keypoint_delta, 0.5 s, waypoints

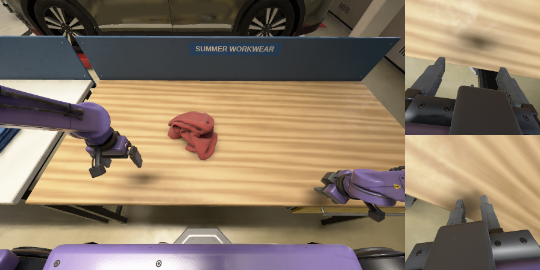R 432 582 187, 12 95 30, 71 -29 64, 30. L -260 486 237, 0 100 0, 100 0 0, 94. Base. Head 0 54. Camera 1469, 0 81 58, 100 0 0

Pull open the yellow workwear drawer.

R622550389510490538461469558 L500500500 B500500500 E501500
